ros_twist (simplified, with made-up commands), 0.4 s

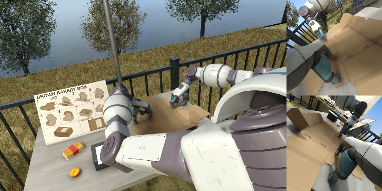R 851 -131 7, -1 14 -99, -6 99 14, 26, tips 24 25 135, 25 89 135, 9 55 93. L 830 144 23, 0 0 -100, -5 100 0, 53, tips 21 -7 153, 22 -107 155, 8 -54 93. Base. Camera -52 454 722, 82 -30 -49, -40 -91 -10

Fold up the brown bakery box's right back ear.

right_twist: {linear: {x: -0.001, y: 0.022, z: 0.062}, angular: {x: 0.11, y: 0.00, z: 0.01}}
right_gripper: {position: 0.012}
right_thumb: {thumb_x: 0.001, thumb_y: 0.003, thumb_z: -0.001}
right_index: {index_x: 0.000, index_y: 0.000, index_z: 0.000}
right_middle: {middle_x: 0.000, middle_y: 0.000, middle_z: 0.000}
left_twist: {linear: {x: 0.000, y: 0.000, z: 0.000}, angular: {x: 0.00, y: 0.00, z: 0.00}}
left_gripper: {position: 0.054}
left_thumb: {thumb_x: 0.000, thumb_y: 0.000, thumb_z: 0.000}
left_index: {index_x: 0.000, index_y: 0.000, index_z: 0.000}
left_middle: {middle_x: 0.000, middle_y: 0.000, middle_z: 0.000}
cmd_vel: {linear: {x: 0.000, y: 0.000}, angular: {z: 0.000}}
